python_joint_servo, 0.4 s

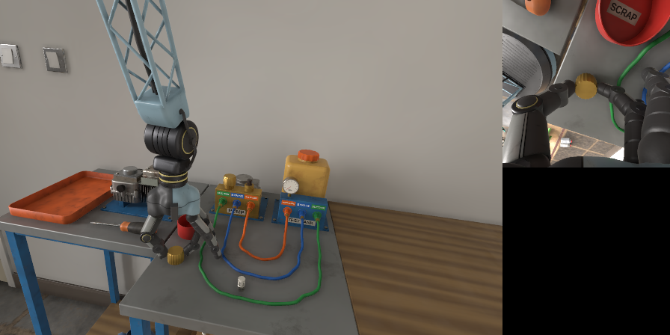R joints 45 51 19 114 -43 21 54, 561 -287 33, 0 0 -100, 70 -72 0, 32, tips 0 -29 175, 30 95 176, 0 27 177, -30 97 176. Torso joints 628. Camera 166 -672 457, 84 42 -35, 48 -88 8
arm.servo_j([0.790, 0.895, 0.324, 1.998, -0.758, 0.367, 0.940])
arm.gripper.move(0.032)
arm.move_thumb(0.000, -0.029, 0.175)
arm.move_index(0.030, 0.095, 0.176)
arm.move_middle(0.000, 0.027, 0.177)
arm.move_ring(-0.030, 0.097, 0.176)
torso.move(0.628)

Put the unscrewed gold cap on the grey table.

arm.servo_j([0.784, 0.900, 0.320, 1.994, -0.754, 0.365, 0.950])
arm.gripper.move(0.020)
arm.move_middle(0.000, 0.026, 0.177)
